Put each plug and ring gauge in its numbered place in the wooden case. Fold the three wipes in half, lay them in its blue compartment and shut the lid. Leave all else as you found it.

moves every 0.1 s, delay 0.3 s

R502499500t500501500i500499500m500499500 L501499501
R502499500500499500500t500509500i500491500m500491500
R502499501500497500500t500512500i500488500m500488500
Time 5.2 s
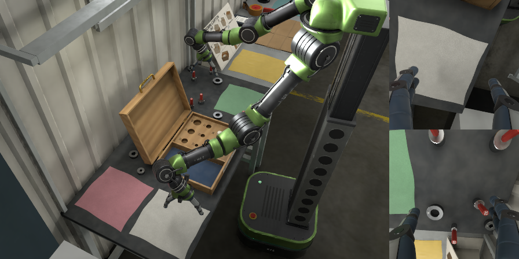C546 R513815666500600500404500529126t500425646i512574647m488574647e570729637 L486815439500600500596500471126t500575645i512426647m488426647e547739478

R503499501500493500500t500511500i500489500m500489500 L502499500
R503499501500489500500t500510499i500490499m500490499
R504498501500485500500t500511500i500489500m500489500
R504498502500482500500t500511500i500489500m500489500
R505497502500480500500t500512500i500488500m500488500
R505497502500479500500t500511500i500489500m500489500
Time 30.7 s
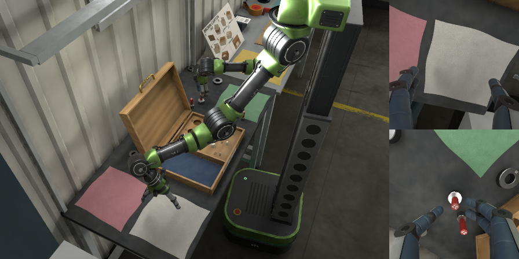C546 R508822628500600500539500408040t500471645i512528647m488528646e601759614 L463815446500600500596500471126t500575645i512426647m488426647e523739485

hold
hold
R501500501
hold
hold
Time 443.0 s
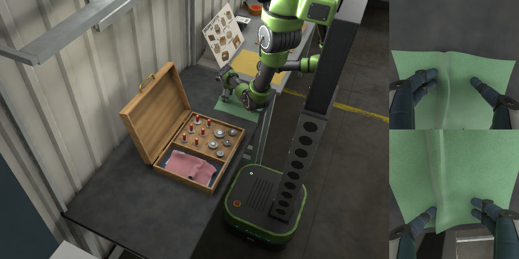C546 R585837617500600500545500589063t500459646i512539646m488539646e666747603 L548837636499600500545501589060t500539645i512462646m488461646e566757542

Rt500508500i500490500m500488500
Rt500504500i500490500 Lt500503500
hold
Rm500487499 Lt500504500
Lm500501501
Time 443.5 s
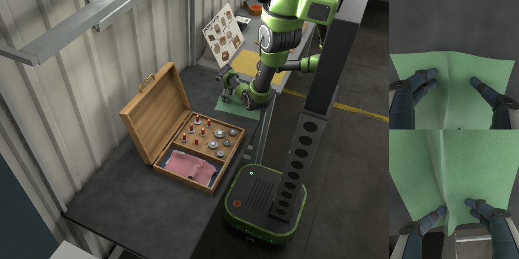C546 R585837617500600501545499589036t500479646i512526647m488537648e666747603 L548837636499600500545500589060t500538646i512462646m488461646e566757542

hold
Lt500504501
hold
Rm500487499
L500503499
Lt500486500i500510501m500511500
hold
Lt500485500i500510501m500511500
Lt500487499i500510500m500511500
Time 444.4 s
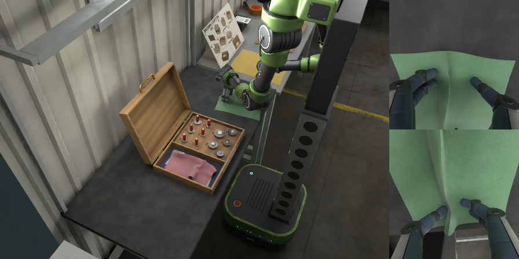C546 R585837617500600501545499589031t500479646i512520647m488536648e666747603 L548837636499600500545501589060t500539646i512462646m488462647e566757542

Rm500487499 Li500510499m500511499
Lm500510499
hold
hold
hold
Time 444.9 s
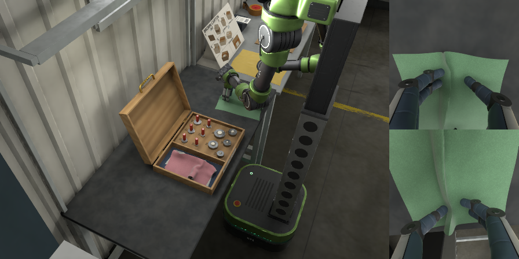C546 R585837617500600501545499589030t500479646i512520647m488535648e666747603 L549837637499600500545500589035t500526646i512475647m488471647e566757542

Rm500487499
hold
hold
hold
R500502498499500500500
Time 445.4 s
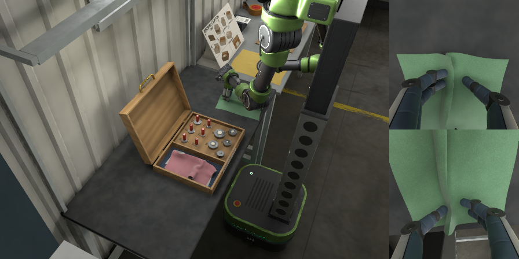C546 R585837617501600501545499589030t500479646i512520647m488533648e666747603 L549837636499600500545500589028t500524646i512480646m488477647e566757542

R500501498
R499501498498500500500m500487499 L500502497
hold
R499501498
Rm500494499
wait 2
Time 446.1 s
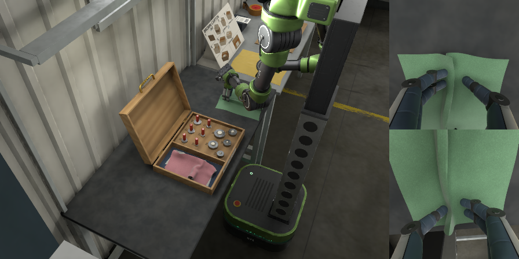C546 R585837617501600499545500589025t500479646i512520647m488524648e666747603 L549837636499600500545500589027t500524646i512480646m488479647e566757542

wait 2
Rt500510500i500492501m500492501
hold
Ri500492500
Ri500493499m500489499
Rm500488498
hold
Rm500488498
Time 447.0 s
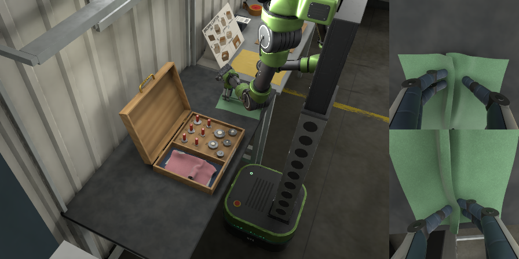C546 R585837617501600500545500589011t500489646i512512648m488522649e666747603 L549837636499600500545500589026t500523646i512480646m488480647e566757542

Rm500488498
Rm500489498
hold
hold
R500502498
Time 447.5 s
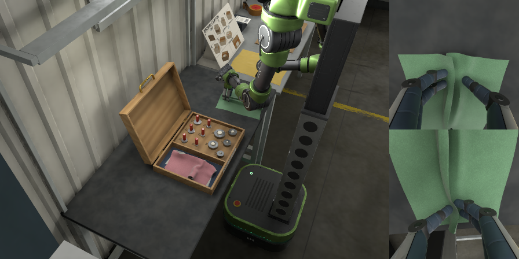C546 R585837617501600500545500589006t500489646i512508647m488516649e666747603 L549837636499600500545500589026t500523646i512480646m488480647e566757542

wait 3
Lt500490501i500507501m500507501
hold
L499503497t500489500i500508500m500508500
R500502498500500500500 Lt500489498i500507499m500507499
hold
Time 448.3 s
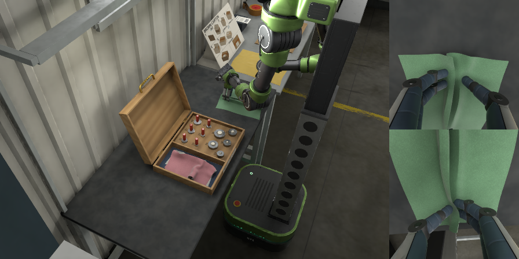C546 R585837617501600499545500589004t500489646i512508647m488512648e666747603 L549837637499600500545500589022t500522647i512482647m488482647e566757542

hold
hold
hold
hold
Rt500511495i500493496m500492496
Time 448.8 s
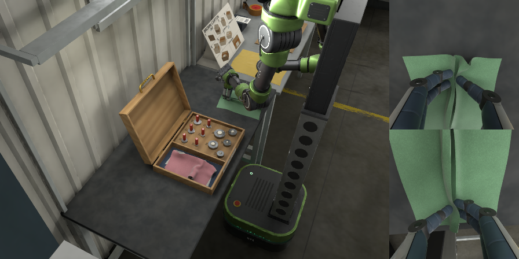C546 R585837617501600500545500589004t500489646i512508647m488513648e666747603 L548837636499600500545501589006t500511646i512490646m488487647e566757542

Rt500513494i500491496m500488495
Rt500512494i500492495m500488495
Ri500491495m500489494
hold
Ri500490495
Rm500489495
Rm500489494
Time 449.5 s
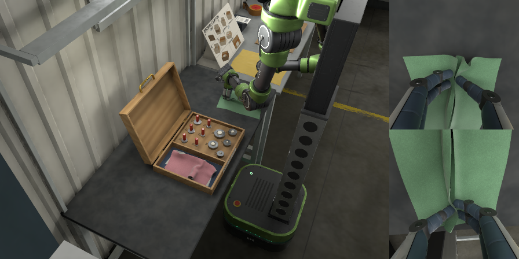C546 R585837617501600499545500589000t500493644i512507645m488509646e666747603 L548837636499600500545501589005t500511646i512490646m488488647e566757542

hold
hold
Rm500489494 Lt500486494i500512494m500514494
hold
Rm500488494
L501502500i500511494m500514494
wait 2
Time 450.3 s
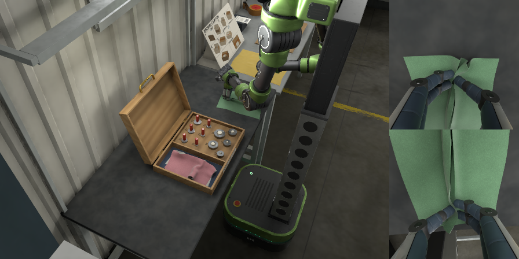C546 R585837617501600499545500589000t500493644i512507645m488508645e666747603 L548837636499600499545501589001t500509645i512492645m488489646e566757542

Li500511494m500513494
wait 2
R501500500 Li500512494m500513494
R501499500 L501501500
L501500500500500499500
R501498500500500501500 L501499500
R501497500 L500497500501500499500m500513494
R501496500 L500496499
R501495499 L500495499i500512494m500512494
R500494499 L500493499m500511494
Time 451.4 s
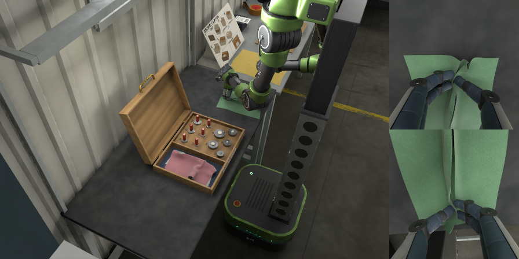C546 R585837617500600499545500589000t500493644i512508645m488508645e666747603 L548837636500600499545501589000t500509645i512492644m488491645e566757542

R500492499 L500491499i500511494
R500490499 L500490499i500511494m500510494
R501489499 L500490499i500510494
R501490499 L500490499m500510494
R500491499 L500491499i500510494
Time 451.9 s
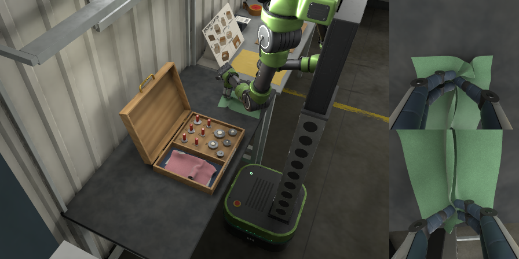C546 R585834617500600499545501589000t500493644i512508645m488508644e667746602 L549834636500600500545500589000t500508644i512495643m488495643e567757541

R500493499 L500492500
Lm500510494
L500498499
hold
hold
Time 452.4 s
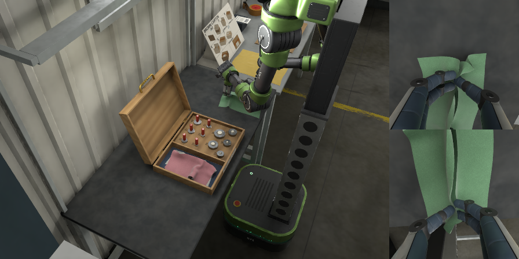C546 R585830617500600499545501589000t500493644i512508645m488508644e668745601 L548831636500600500545500589000t500508644i512495642m488496642e567758540

R501498499 L500498499
R501495499 L500495499
R501490499 L500490499
R501486499 L500486499
R501482498501500501500 L499482499
R501479498 L499479499
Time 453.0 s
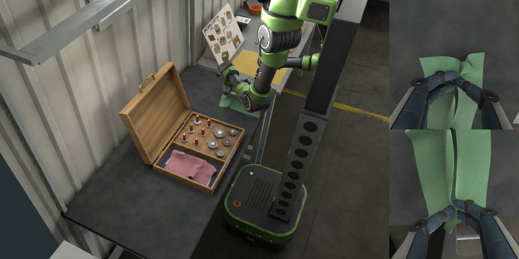C546 R585829617500600499545501589000t500493644i512508645m488508644e668745601 L548830636500600500545500589000t500508644i512495642m488496642e567758539

R500478498 L499477499
R500477499 L500476499500501500500
R500477498 L499476499
R500476497 L499476498
R499476496 L498475497
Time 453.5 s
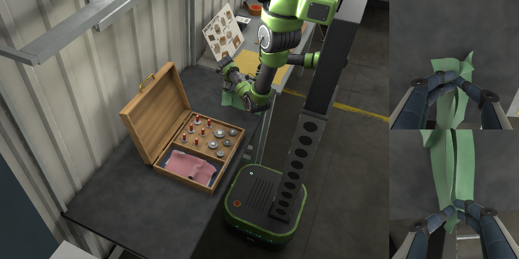C546 R585821617499600500545500589000t500493644i512508645m488508644e671744601 L548822635500600500545500589000t500508644i512495642m488496642e567758538

R498475495 L497474495
R497474493 L496474493
R496474491 L495473491
R495473490 L494473490
R495473489 L493473490
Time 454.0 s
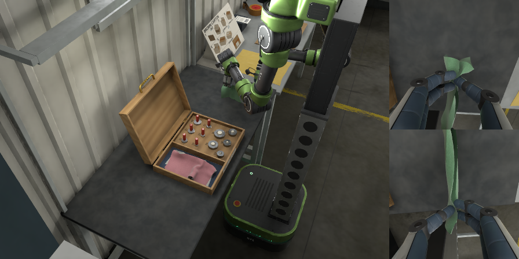C546 R585811616499600500545500589000t500493644i512508645m488508644e673742602 L547811634500600500546500589000t500508644i512495642m488496642e567758537

R494475488 L492475489
R493478486 L491477487
R491483483 L490482483
R489486479500500501500 L488486480
R488490477 L487490477
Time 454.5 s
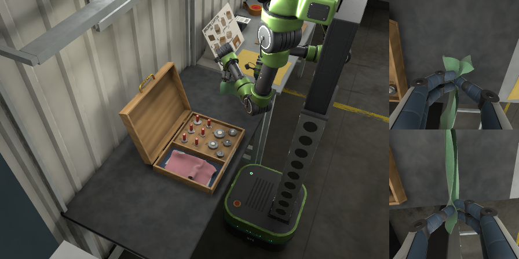C546 R582799611499600500545500589000t500493644i512508645m488508644e675743611 L545800630500600500546500589000t500508644i512495642m488496642e568758535

R487493475500500502500 L486492476
R487494474 L486494475501500500500
R487495474500500502500 L486494475
R488495475 L486495476
R489496477 L488495479
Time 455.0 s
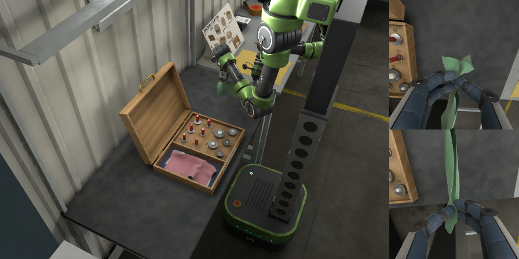C546 R577795603498600501545500589000t500493644i512508645m488508644e673745622 L540795622500600500546499589000t500508644i512495642m488496642e568759531

R492496483499500501500 L491497484500500500500
R495498488 L494498489
R498499493 L497499494
R499499496500500501500 L498499497
hold
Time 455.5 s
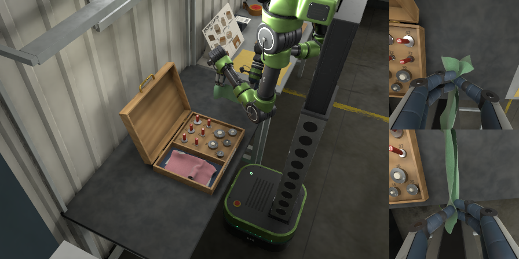C546 R572793594496600501545501589000t500493644i512508645m488508644e665748632 L535794613501600501546498589000t500508644i512495642m488496642e570759526

hold
hold
hold
hold
hold
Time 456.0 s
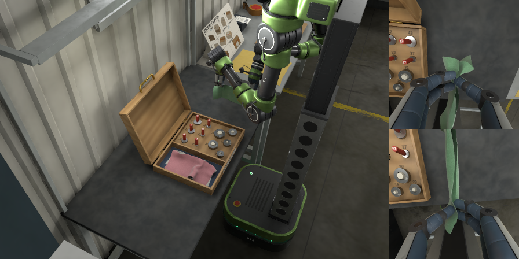C546 R572793593495600500545502589000t500493644i512508645m488508644e664749633 L534793612501600501546499589000t500508644i512495642m488496642e571759525

hold
B500504500
B501511500
B502520500
B503529500
B503537500
B504544500
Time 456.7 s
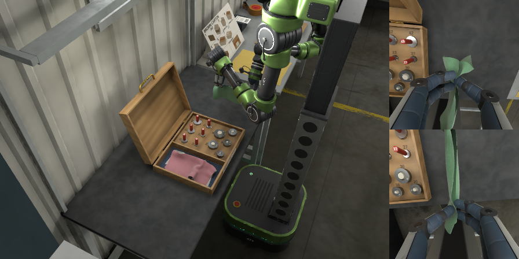C546 R571793592495600500545502589000t500493644i512508645m488508644e663749631 L534793611501600501546499589000t500508644i512495642m488496642e569759523

B505551500
B505556500
B505561500
B506564500
B507566500
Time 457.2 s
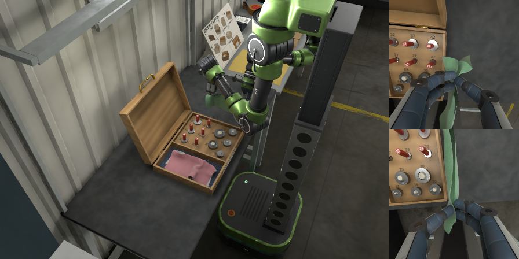C546 R559793573495600500545502589000t500493644i512508646m488508644e651749613 L522793592501600501546499589000t500508644i512495642m488496642e558759505

B506567500
B506567500
B506565500
B506562500
B505558500
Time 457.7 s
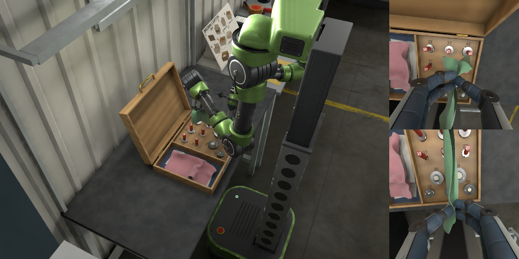C546 R540793543495600500545502589000t500493644i512508646m488508644e633749583 L503793562501600501546499589000t500508644i512495642m488496642e539759475

B505553500
B504546500
B504539500
L502500502500500500500 B503532500
B502524500
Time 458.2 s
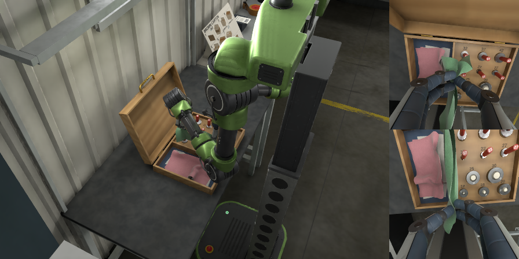C546 R522793515496600501545502589000t500493644i512508646m488508644e615749555 L485793534501600501546498589000t500508644i512495642m488496642e522759447

B501515500
hold
hold
hold
hold
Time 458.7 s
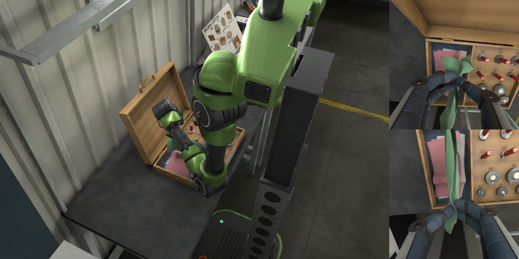C546 R514793501496600501545501589000t500493644i512508645m488508644e607749541 L476793519501600502546498589000t500508644i512495642m488496642e513759433

hold
hold
hold
hold
L501500500
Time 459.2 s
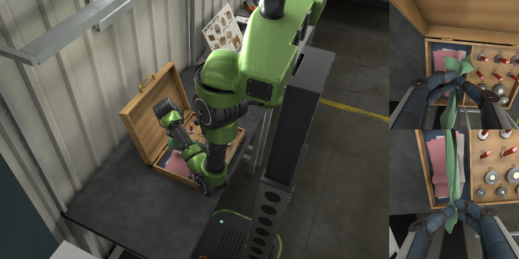C546 R515793502495600500545502589000t500493644i512508645m488508644e607749541 L477793521501600501546499589000t500508644i512495642m488496642e513759434

hold
hold
hold
hold
hold
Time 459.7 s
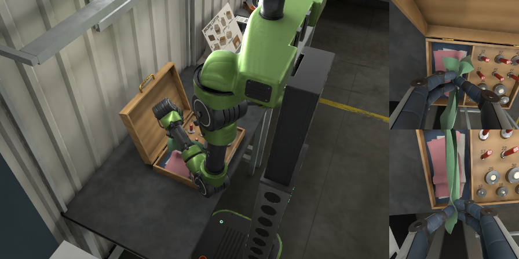C546 R514793501495600500545502589000t500493644i512508645m488508644e607749541 L477793520501600501546498589000t500508644i512495642m488496642e513759433

hold
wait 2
R499500497 L499500497
R498501494 L497501494
R495502488 L495502489
R492504483 L492503484
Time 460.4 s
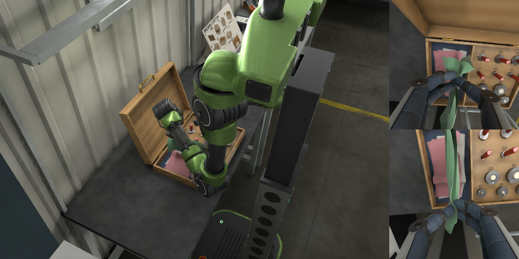C546 R514793501495600500545502589000t500493644i512508645m488508644e607749541 L477793520501600501546498589000t500508644i512495642m488496642e513759433

R490505478 L489504478
R488505475 L487505475
R487505472 L487505472
R486506471 L487505472
R486506471500500501500 L487506472
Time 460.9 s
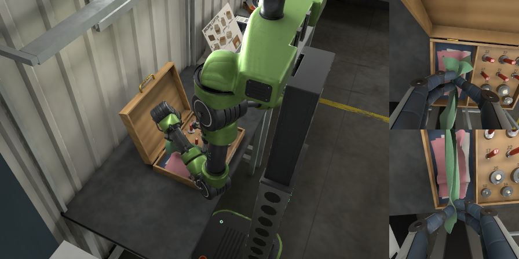C546 R512794497496600501545502589000t500493644i512508645m488508644e602751543 L474794516501600501546498589000t500508644i512495642m488496642e515759431

R486506472m500489494 L487506472
R487506472 L487506472i500510494
R487506472 L487506472
R487506473 L487506472
R487507473 L487506474
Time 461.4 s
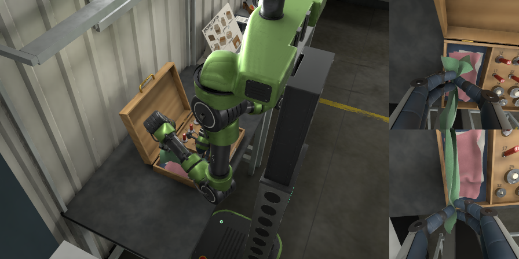C546 R506797485495600501545501589000t500493644i512508645m488508644e590755543 L469797504501600502546498589000t500508644i512495642m488496642e519759427

R488509475 L488509475
R489511477 L490511477
R491513480499500501500 L491514480499499501500
R492515482 L492515482
R494516485 L493517485499500501500
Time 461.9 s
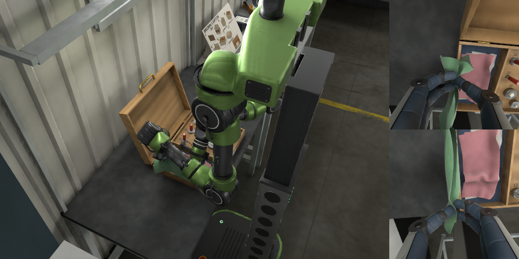C546 R500800474495600501545501589000t500493644i512508645m488507644e579758539 L463800493501600502546498589000t500508644i512495642m488496642e522759425

R496517488499500501500 L495517488498500501500
R498518493 L497518492
R499519497498499501500 L499519496
R501519500 L501519500499500501500
R503518503 L503518503499500501500
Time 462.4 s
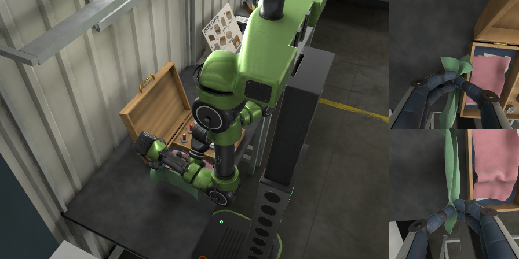C546 R496806467494600500545502589000t500493644i512508645m488507644e574759536 L459806485501600501545499589000t500508644i512495642m488496642e524759425

R505516506499500501500 L504515506499500501500
R506512508498500501500 L505512509499500501500
R507509512498500501500 L507509512499500501500
R508507515498500501500 L508507515498500501500
R509505516498500501500 L509505517
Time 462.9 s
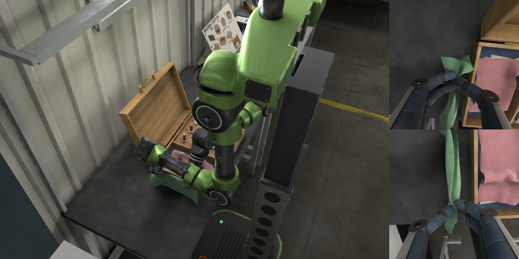C546 R496814467493600498545504589000t500493644i512508645m488507644e575759537 L459814485500600499545501589000t500508644i512495642m488496642e525759424

R510504517498500501500 L510504517498500501500
R510504517498500501500 L510503517
R510504517 L510503517499500501500
R510504517499500501500 L509504518499500501500
R510504516499500501500 L509504517498500501500
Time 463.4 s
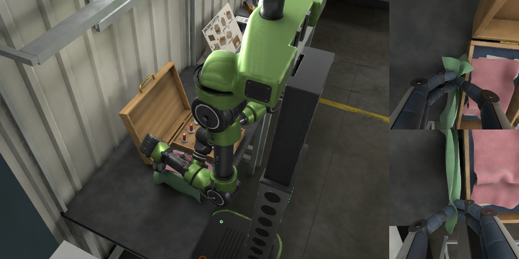C546 R499818473492600495545508589000t500493644i512508645m488507644e583757541 L463818492498600496545505589000t500508644i512495642m488496642e522759424

R509504516498500501500 L509504516
R509505515498500501500 L509504515499500501500
R509505515498500501500 L508504515499500501500
R509505515 L508504515498500501500
R508504515499500501500 L508504515
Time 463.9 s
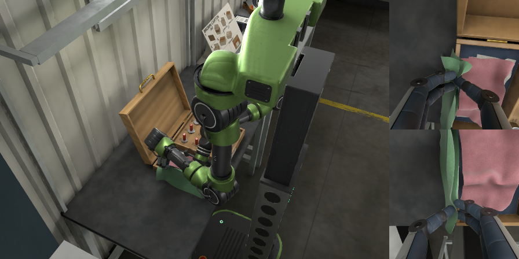C546 R503819480491599493545510589000t500493644i512508645m488507644e589755543 L466819498497600493545507589000t500508644i512495642m488496642e520759425

R508504515498500501500 L508504515499500501500
R508505514 L508504514499500501500
R508505514498500501500 L507504514499500502500
R507506512 L507505513498500501500
R507506511499500501500 L507506511
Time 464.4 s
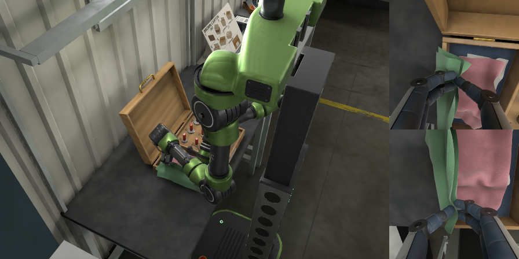C546 R506821487489599490544514589000t500493644i512508645m488507644e598752544 L469822505496599491545510589000t500508644i512495642m488496642e517759428

R505505507499500501500 L505505507
hold
hold
hold
hold
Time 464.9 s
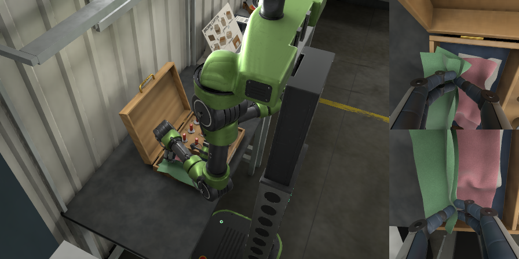C546 R509824491488599488544516588000t500493644i512508645m488507644e602751542 L472824510495599488545513588000t500508644i512495642m488496642e516759430

L500499500500500501500
hold
R502500500
hold
hold
hold
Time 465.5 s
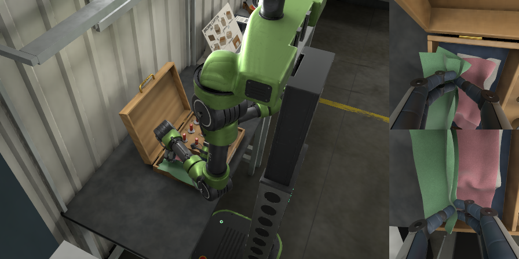C546 R509824492488599488544516588000t500493644i512508645m488507644e602751542 L472824510494599488545513588000t500508644i512495642m488496642e516759430

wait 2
R501500501 L501501501
R502501503 L502501502
R504503505499499501500 L503503505499500500500
R505504507 L504504508
R506505510 L505505510499500501500
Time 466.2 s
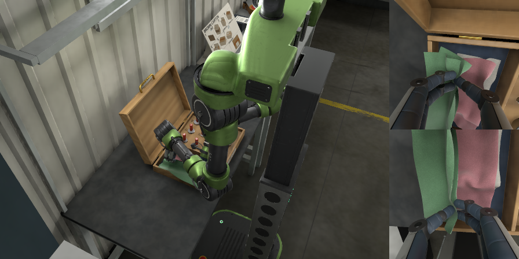C546 R509824492488599488544516588000t500493644i512508645m488507644e602751542 L472824510494599488545513588000t500508644i512495642m488496642e516759430

R506505511499500501500 L506506511499500501500
R506506511498500501500 L506506511499500501500
R506506510 L506506510
R505506509 L505505509499500500500
R505506508 L505506508
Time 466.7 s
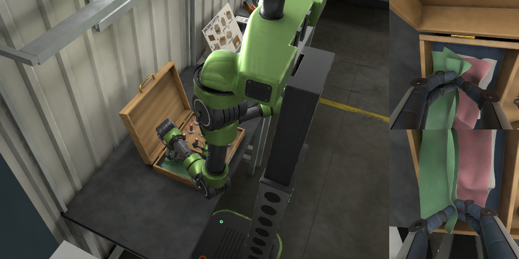C546 R511826495487598486543518588000t500493644i512508645m488507644e605750540 L474826514493599487545515588000t500508644i512495642m488496642e514759432

R505506507499499500500 L505506508499500501500
R505506507 L504505508
R504505506 L503504506
R503503504 L503503504500500500500
hold
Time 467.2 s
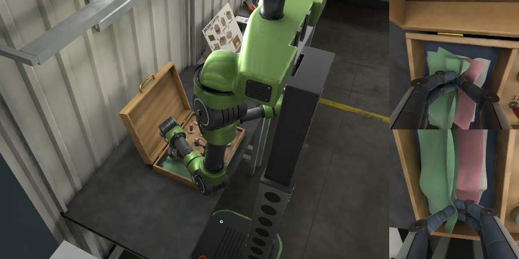C546 R513828499486598485543520588000t500493644i512508645m488507644e608749535 L476829518493599485545516588000t500508644i512495642m488496642e513759435

hold
hold
Rt500495502i500509501m500510503 L500499500
Rm500511502
Ri500509501
Ri500509501m500509501
